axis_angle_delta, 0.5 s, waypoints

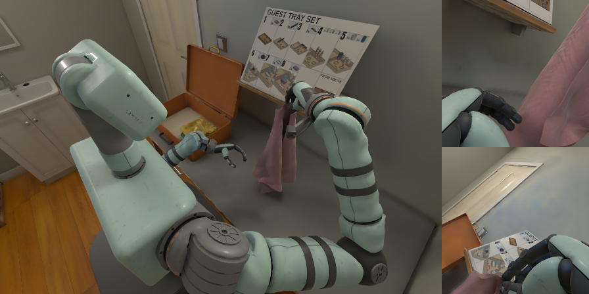R 440 -84 503, 34 51 -79, 43 66 61, 0, tips 14 36 102, 19 48 105, 4 44 104. L 367 47 195, -5 -91 -40, -100 5 1, 44, tips 13 -12 105, 18 -68 106, 4 -68 105. Base. Camera 3 -339 836, 41 56 -72, 76 -64 -7

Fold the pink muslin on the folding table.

right position: 0.0 0.0 0.0; thumb: 0.0 1.2 -0.5; index: -0.2 -1.1 -0.4; middle: 0.0 -0.3 -0.2
left position: 1.0 -3.2 0.0; rotation: -0.26 -0.02 -0.96 7.2; gripper: 3.8; thumb: 0.0 -0.1 0.0; index: 0.0 0.2 -0.1; middle: 0.0 0.2 0.0
base: 0.0 0.0 0.0
